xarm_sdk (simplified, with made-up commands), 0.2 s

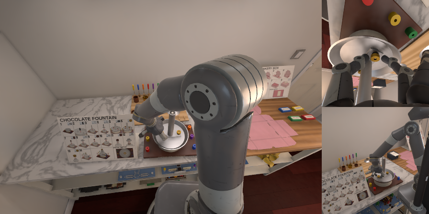R 449 176 114, 25 -29 -93, 82 57 4, 33, tips 0 -30 176, 30 124 158, 0 27 178, -30 122 159. Base. Camera 21 160 781, 70 3 -71, 4 -100 0
arm.set_servo_cartesian([449.1, 175.8, 114.1, 177.4, 22.2, 123.5])
arm.set_gripper_position(186)
arm.move_thumb(0.0, -29.6, 175.9)
arm.move_index(30.3, 123.7, 157.7)
arm.move_middle(0.0, 27.1, 178.1)
arm.move_ring(-30.3, 122.5, 159.1)
base.move(0.0, 0.0, 0.0)

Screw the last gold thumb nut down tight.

arm.set_servo_cartesian([448.6, 175.3, 115.0, 177.4, 22.2, 132.1])
arm.set_gripper_position(187)
arm.move_thumb(0.0, -29.7, 176.0)
arm.move_index(30.3, 124.1, 157.4)
arm.move_middle(0.0, 27.5, 178.2)
arm.move_ring(-30.3, 124.5, 157.1)
base.move(-0.1, 0.0, 0.0)
